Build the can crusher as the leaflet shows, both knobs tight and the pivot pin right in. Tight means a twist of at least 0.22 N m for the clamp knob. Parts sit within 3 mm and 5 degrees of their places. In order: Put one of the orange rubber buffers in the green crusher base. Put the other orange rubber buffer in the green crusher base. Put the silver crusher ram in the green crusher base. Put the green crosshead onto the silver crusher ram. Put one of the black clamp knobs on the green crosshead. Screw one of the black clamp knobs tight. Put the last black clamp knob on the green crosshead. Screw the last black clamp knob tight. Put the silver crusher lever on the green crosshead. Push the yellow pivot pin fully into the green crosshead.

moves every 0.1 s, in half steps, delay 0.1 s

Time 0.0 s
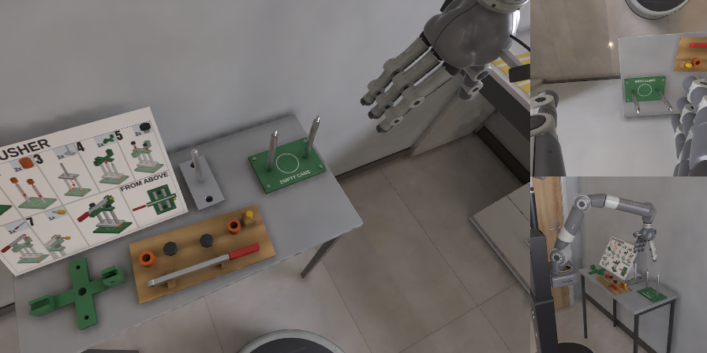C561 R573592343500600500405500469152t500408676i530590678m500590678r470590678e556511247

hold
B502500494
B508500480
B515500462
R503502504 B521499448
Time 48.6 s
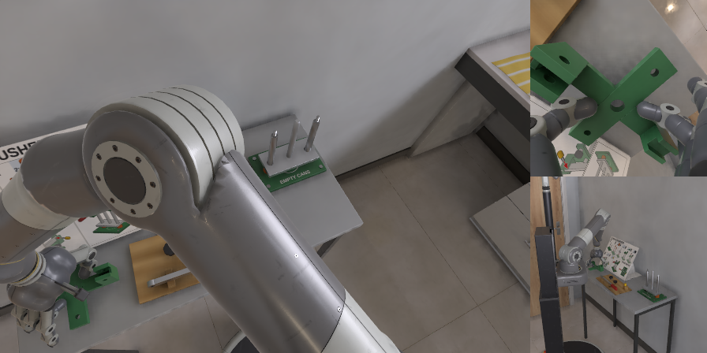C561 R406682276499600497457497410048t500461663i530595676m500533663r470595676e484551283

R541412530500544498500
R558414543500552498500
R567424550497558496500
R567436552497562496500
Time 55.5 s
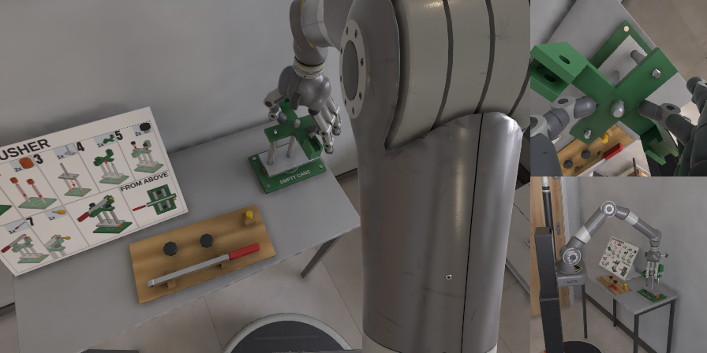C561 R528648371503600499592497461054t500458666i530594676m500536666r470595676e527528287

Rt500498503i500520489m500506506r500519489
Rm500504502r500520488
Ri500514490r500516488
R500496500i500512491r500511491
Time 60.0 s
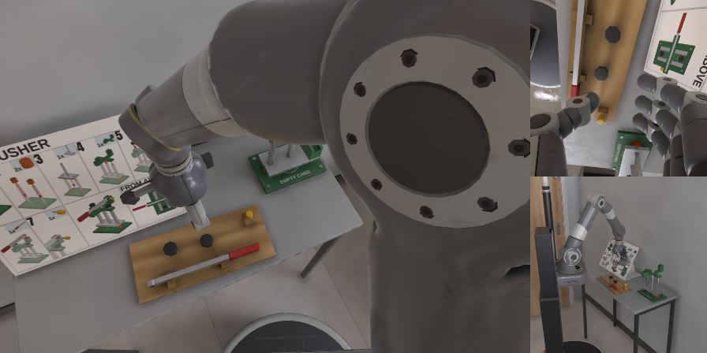C561 R467655315501600500442500581044t500463676i530531678m500531678r470531678e522516269

R435568440500440500500
R449572452500454500500m500501500
R467564469498468502500t500501500
R486546488500484502500
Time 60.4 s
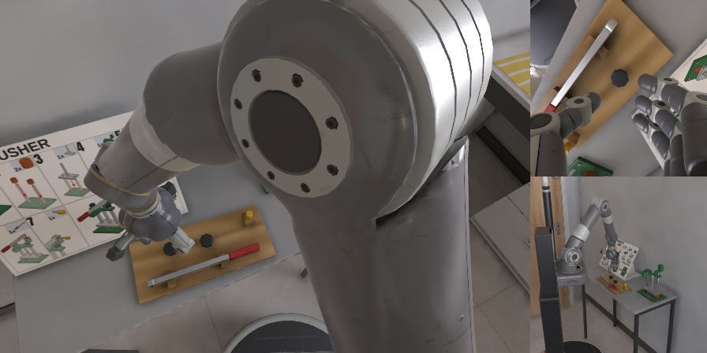C561 R454670303501600500413501550044t500465676i530533678m500532678r470533678e511523275

R498526498500494502500
R502510500
hold
hold
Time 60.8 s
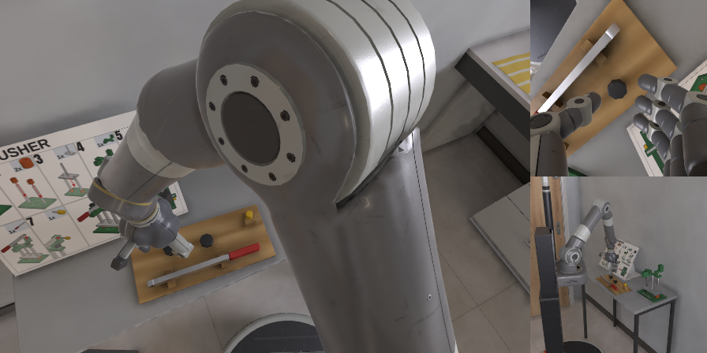C561 R453675302500600500411500545044t500465676i530533678m500532678r470533678e508527279

hold
R502512500
R502526500
R502540500
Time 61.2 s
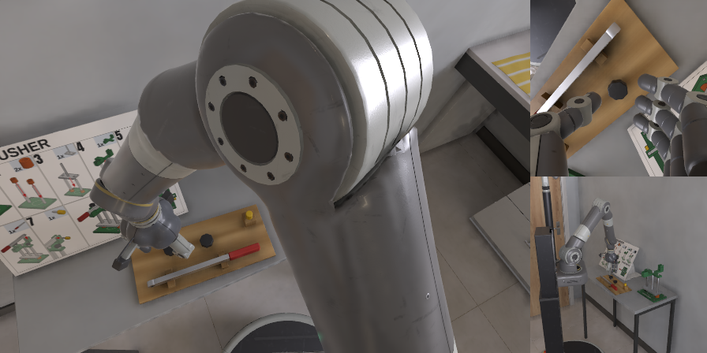C561 R453677302500600500411500545044t500465676i530533678m500532678r470533678e508528279

R502546500
R500538500
R500524500
R500510500
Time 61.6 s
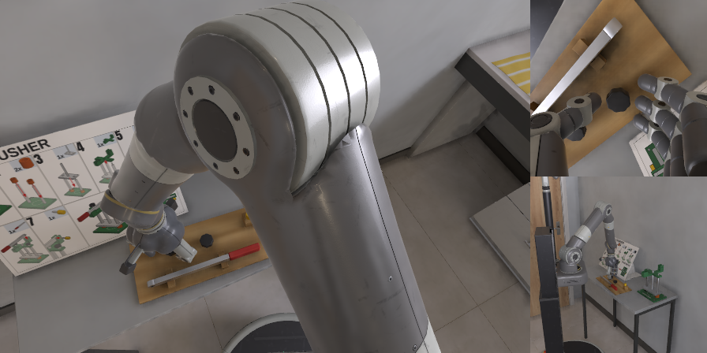C561 R453685302500600500411500545044t500465676i530533678m500532678r470533678e503533282

hold
hold
Rt500504500i500495500m500495500r500496500
Rt500512500i500488500m500488500r500488500
Rt500503499i500498499m500498499r500498499
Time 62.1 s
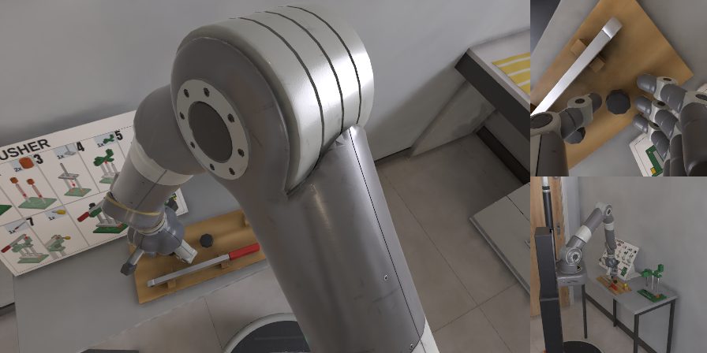C561 R453686302500600500411500545039t500467676i530530678m500530678r470531678e503533282

Rt500502500i500497500m500497500r500498500
Rt500501500i500499500r500499500
Rt500506499i500496500m500495500r500496500
Rt500510498i500494499m500494499r500494499
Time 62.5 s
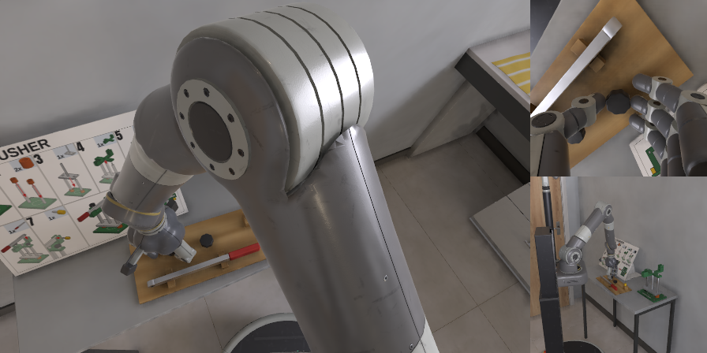C561 R453686302500600500411500545031t500471676i530525678m500526678r470526678e503533282

Rt500512496i500494498m500493497r500494498
R500498500t500510497m500492498
R500484500t500509497i500496499m500489497r500496499
R502470500m500488497
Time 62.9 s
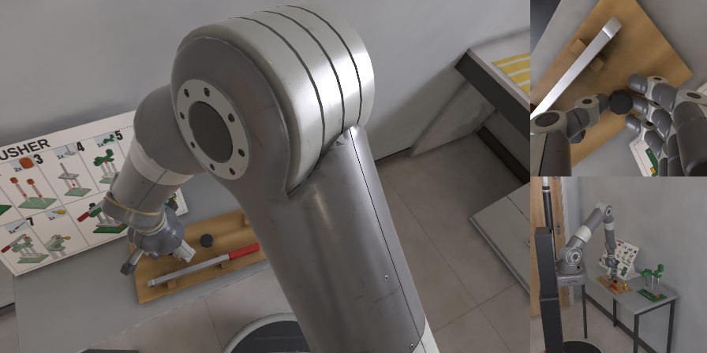C561 R453686302500600500411500545028t500476675i530519676m500527679r470520676e503533282

R502462500
R500464500m500487496
R500480500
R500494500
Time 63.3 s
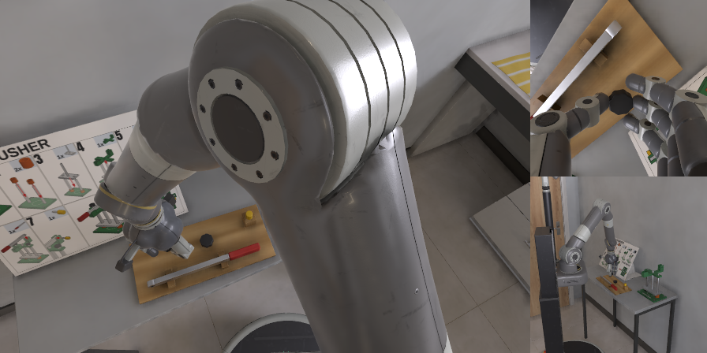C561 R453678302500600500411500545027t500476675i530517676m500527679r470518676e506529280

hold
hold
R507488505
R516474514500496500500
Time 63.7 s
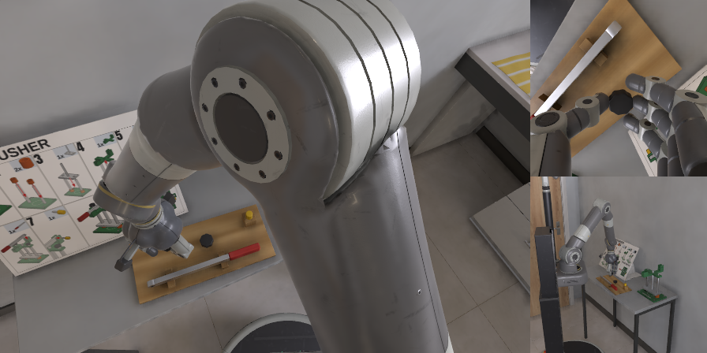C561 R454678302500600500411500545027t500476675i530517676m500527679r470518676e507529280

R535458527500492500500
R552448542500490500500
R564444556500486500500
R574444565500482500500
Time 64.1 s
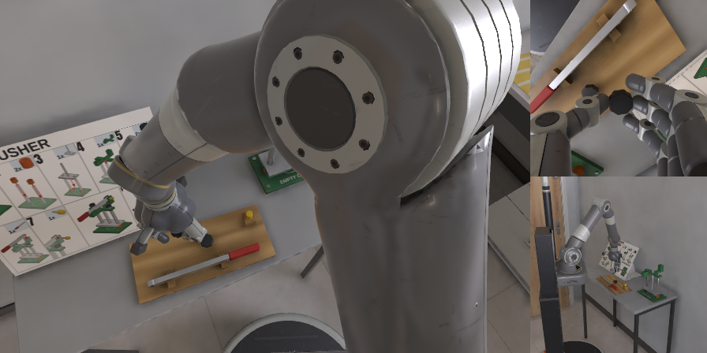C561 R462668310500600501408500539027t500476675i530517676m500527679r470518676e516523278

R578444566498478500500
R580446568498474498500
R582448570500470498500
R580450570500466500500
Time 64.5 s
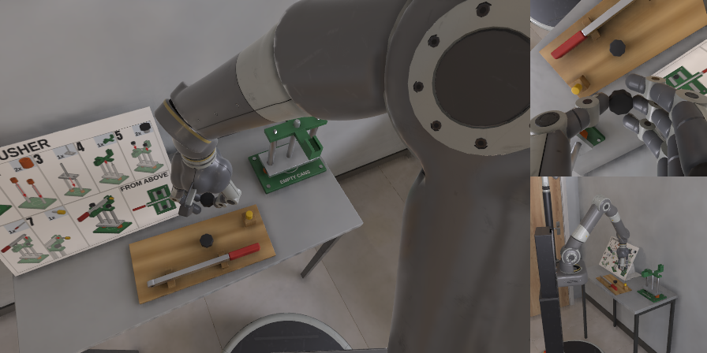C561 R480655325500600500402500522027t500476675i530517676m500527679r470518676e531518277

R580452568500464500500
R582452570500462498500
R583454572500460498500
R583458572500462498500
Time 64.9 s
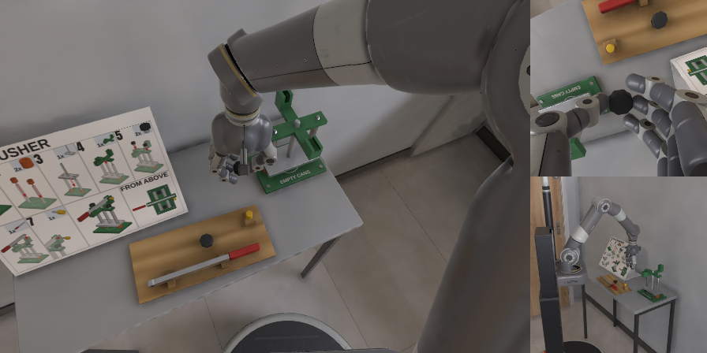C561 R498645340500600500400500493027t500476675i530517676m500527679r470518676e543517275

R585460571500464500500
R585460571500466500500
R585464573500470498500
R585468573502474498500
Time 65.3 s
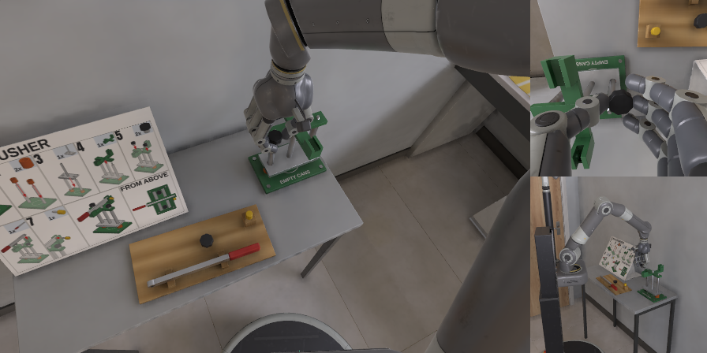C561 R516635356499600500406499467027t500476675i530517676m500527679r470518676e553518277

R587474575502478500500e541528526
R587482573500482500500
R575504565500486500500
R557524549502490498500t500507498m500486496
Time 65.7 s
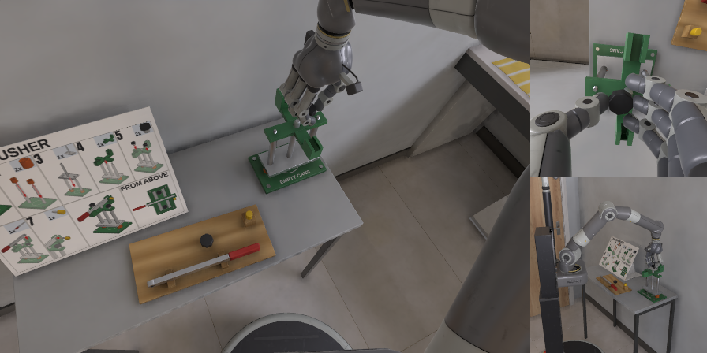C561 R535631372499600499412499452027t500476675i530517676m500527679r470518676e562525283

R531532527502494498500
R510530509
R500518500
hold
